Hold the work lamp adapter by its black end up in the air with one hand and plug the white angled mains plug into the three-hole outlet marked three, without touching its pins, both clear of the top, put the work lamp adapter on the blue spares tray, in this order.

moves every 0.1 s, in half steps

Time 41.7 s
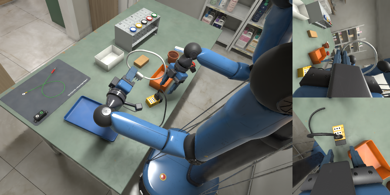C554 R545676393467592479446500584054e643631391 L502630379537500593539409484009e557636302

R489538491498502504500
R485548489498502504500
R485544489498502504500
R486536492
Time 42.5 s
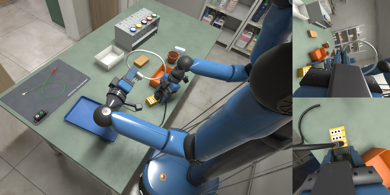C554 R540691389465591479448500585054e640632393 L502630380537500593539409484009e557636302

hold
R500500500
R500500500500500500460
R500500500498500499460
R500498500500500500460
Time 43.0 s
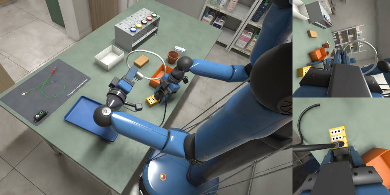C554 R540691389465591478448500585054e640632393 L502630379537500593539409484009e557636302

hold
R500500500500500500460
R500500500500500500490
R500500500500500500490
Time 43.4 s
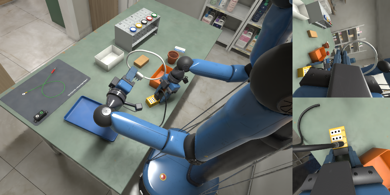C554 R540691389465591478448500585045e640632393 L502630379537500593539409484009e557636302

R500500500500500500490
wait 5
R498492499
R494480498500498500500
R486464496499492502500
R479448498499484506500
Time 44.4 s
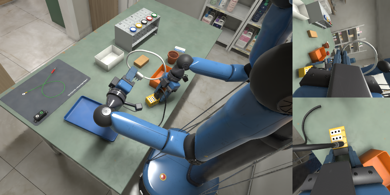C554 R539688389465591478446500584045e639633393 L502630380537500593539409484009e557636302

R466438509504474511500
R453434523507466514500
R443432541512460518500
R436430553517458522500
